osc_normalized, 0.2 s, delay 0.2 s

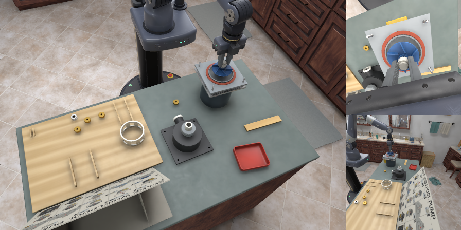R 504 130 1070, 0 -1 -100, -6 100 -1, 24. Base. Camera 1114 -317 1782, -51 21 -83, 33 94 3

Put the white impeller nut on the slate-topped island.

[0.000, -0.003, 0.086, -0.002, 0.002, -0.017, 1.00, 0.000, 0.000, 0.000]
